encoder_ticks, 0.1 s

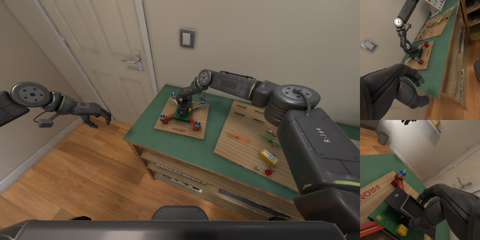R joints 87 21 -100 63 117 -46 -44, 626 -19 106, 6 3 -100, 29 96 4, 37, tips 12 12 105, 20 61 105, 5 62 105, -9 36 47, -18 35 43. L joints 112 86 -113 113 114 -58 -40, 431 321 173, 0 0 -100, -51 86 0, 29, tips 13 -19 105, 20 -60 105, 5 -61 105, -8 -34 55, -18 -34 49. Torso joints 752. Base. Head 0 50. Camera 131 2 558, 64 0 -77, 0 -100 0
3041,2287,914,2770,3375,1527,1553,37,12,12,105,20,61,105,5,62,105,-9,36,47,-18,35,43,3318,3030,765,3338,3339,1387,1596,29,13,-19,105,20,-60,105,5,-61,105,-8,-34,55,-18,-34,49,752,0,0,2048,2049,2616

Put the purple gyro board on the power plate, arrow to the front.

3033,2284,915,2764,3373,1531,1547,22,14,27,103,19,55,104,5,54,104,-9,36,47,-18,35,44,3318,3030,765,3338,3340,1387,1596,29,13,-19,105,20,-60,105,5,-61,105,-8,-34,55,-18,-33,48,752,0,0,2048,2049,2616
